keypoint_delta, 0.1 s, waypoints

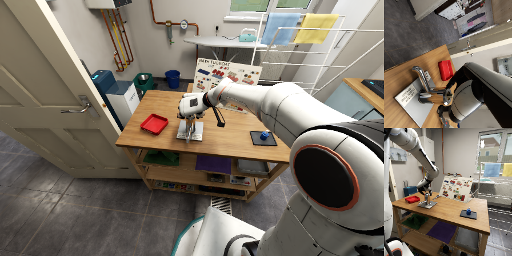R -8 523 556, -1 85 52, -100 0 -2, 38, tips 22 25 177, 22 107 178, 9 62 106, -14 57 94, -30 56 85. Base. Camera 647, 0 74 67, 100 0 0

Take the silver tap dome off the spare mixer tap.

R500502499496499502505500502t499503500i499499500m500500500r500500500l500500500 B500500500
